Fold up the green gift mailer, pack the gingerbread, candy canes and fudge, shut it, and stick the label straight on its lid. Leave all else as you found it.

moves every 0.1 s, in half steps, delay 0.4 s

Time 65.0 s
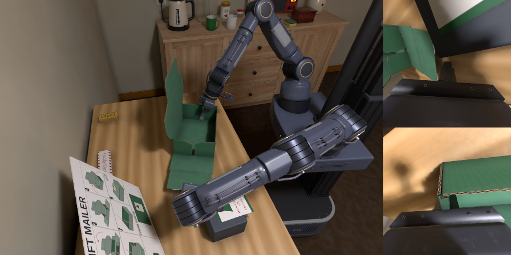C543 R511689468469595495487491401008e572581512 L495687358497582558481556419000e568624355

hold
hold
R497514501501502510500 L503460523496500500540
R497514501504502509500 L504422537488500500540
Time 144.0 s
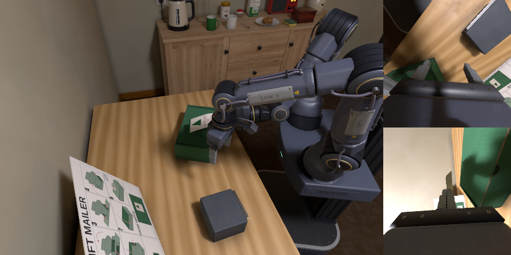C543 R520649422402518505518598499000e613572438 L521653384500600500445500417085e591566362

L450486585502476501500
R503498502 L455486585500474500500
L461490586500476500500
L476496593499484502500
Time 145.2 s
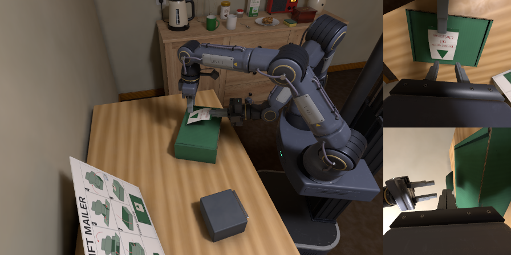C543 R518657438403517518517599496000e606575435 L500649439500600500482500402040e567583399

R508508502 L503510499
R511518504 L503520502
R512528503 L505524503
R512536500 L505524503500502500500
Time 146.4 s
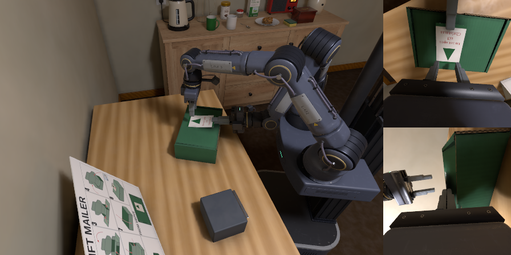C543 R521668438403517518517599496000e601583428 L501658443500600500481500402040e566584401

L502498501
L501498503
hold
hold
L503498499
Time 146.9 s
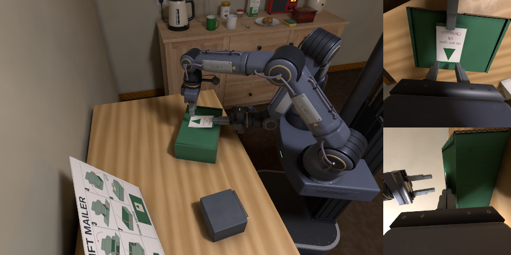C543 R521667439403517518517599496000e601583428 L501658443500600500481500402040e566584401

hold
R502498501 L503512499
R502498504 L502538501
R503500506 L502552501
L502548501
L503536499
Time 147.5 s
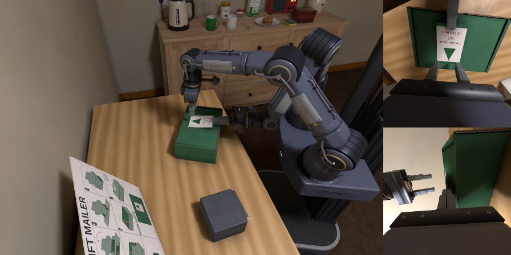C543 R521667439403517518517599496000e601583428 L501658443500600500481500402040e566584402

L503522499
R501496498500502500510 L500512500
R501492498500502500509
R503492499500500500516
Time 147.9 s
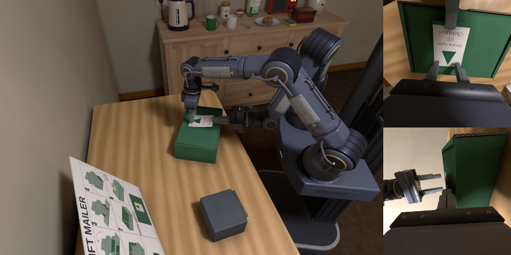C543 R521668439403517518517598497000e601583428 L501668443500600500481500402040e564586403

R504490500
R507492500
R507496500
R521498496
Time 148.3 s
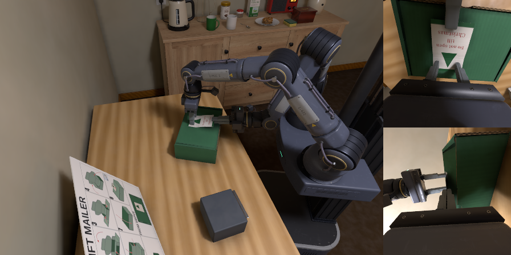C543 R521667439403517519517598496000e602582428 L501670443500600500481500402040e564587403

R542498492
R554494490 L508496498
R553488492 L518482497
R546474492 L534476494
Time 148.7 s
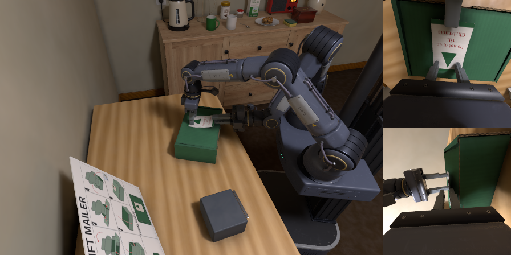C543 R522666439403517518517598497016e603581429 L501670443500600500481500402040e564587403

R532460493 L549488492
R519464495 L545504491
R510482499 L524514495
R502496501 L505516499
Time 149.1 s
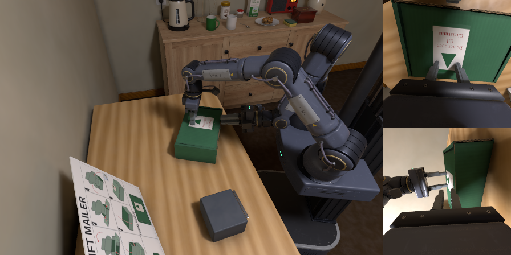C543 R532665437403517518517598497016e609579428 L502669443500600500481500402040e565586402

L502514501
L510500499
L521480496
L536474493
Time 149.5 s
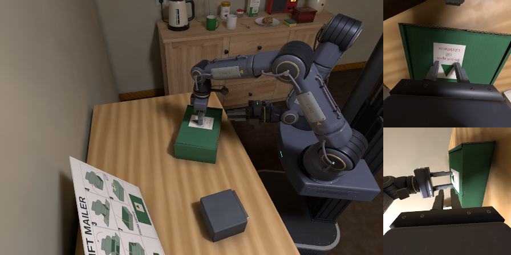C543 R536659436403517518517598497016e616574433 L510670441500600500481500402040e569581400

L549486492
L545506491
L524516495
L507518500
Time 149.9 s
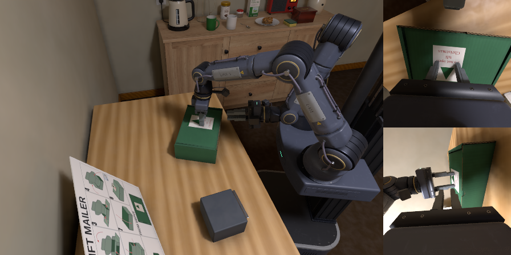C543 R536659437403517518517598497016e616574433 L513668441500600500481500402040e572578398

L500514500
L500510500
hold
hold
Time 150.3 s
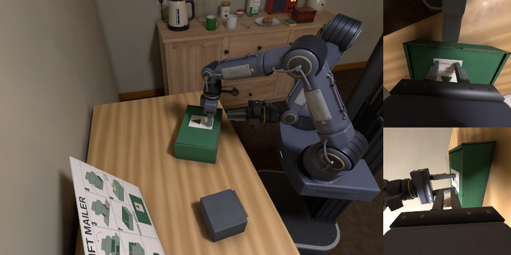C543 R536659436403517518517598497016e616574433 L520670439500600500481500402040e575576397

hold
hold
R508470498500500500540 L496460500500500500540
R515442497500500500540 L488418497500500500540
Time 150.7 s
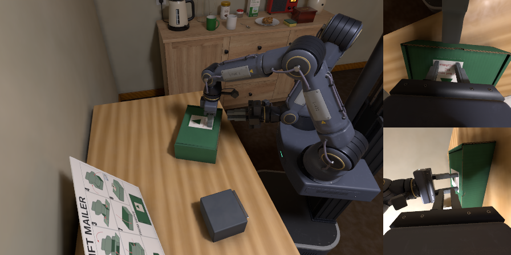C543 R536659436403517518517598497016e615574433 L520671439500600500481500402040e575576397

R520432498500500500540 L467402497500500500540
R517434498500500500540 L442414496500500500540
R515434497500500500540 L427420494500500500540
R514438496500500500540 L431428494500500500536
R511458497501500503540 L456452495
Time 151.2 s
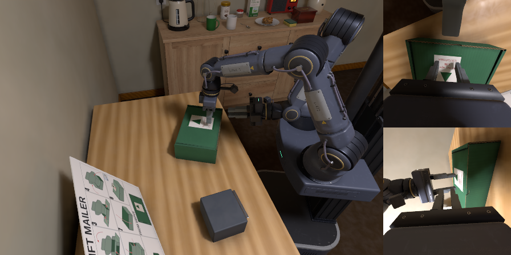C543 R538651436403518518517598497016e622567443 L517660439500600500481500402053e576574395

R505486499501500503540
R503498499500500500540
R502500501500500500540
R502500501500500500532
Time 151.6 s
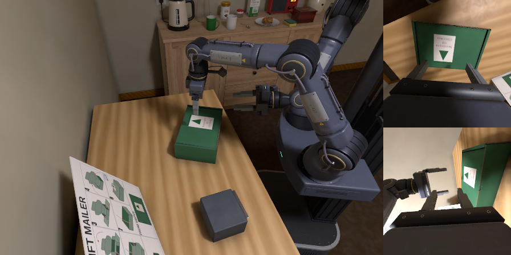C543 R541639436403518518518598497056e628563455 L504645438500600500481500402103e571579397

hold
hold
hold
hold
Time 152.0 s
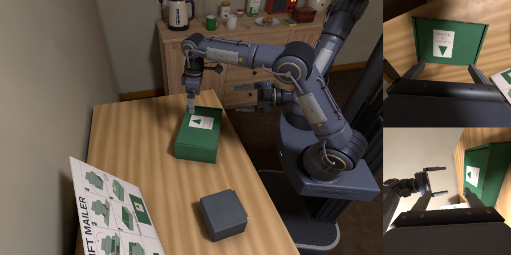C543 R541637436403518518517598497092e629562456 L502643438500600500481500402110e569580397

hold
hold
hold
hold
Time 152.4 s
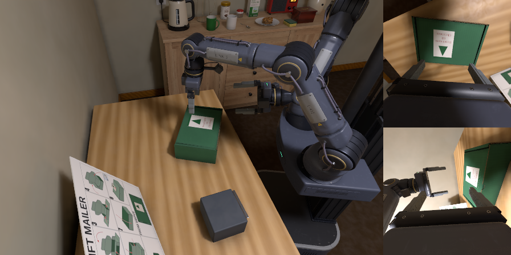C543 R541637436403518518517598497109e629562456 L502643438500600500481500402110e569580397

hold
hold
hold
hold
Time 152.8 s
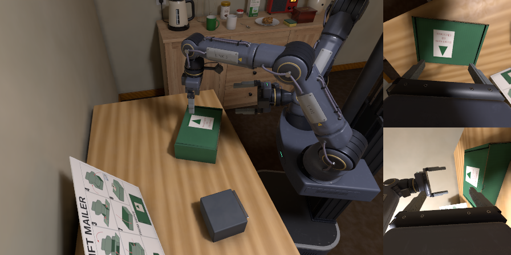C543 R541637436403518518517598497109e629562456 L502643438500600500481500402110e569580397

hold
hold
hold
hold
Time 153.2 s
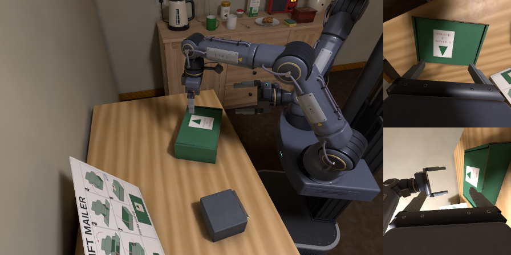C543 R541637436403518518517598497109e629562456 L502643438500600500481500402110e569580397

done
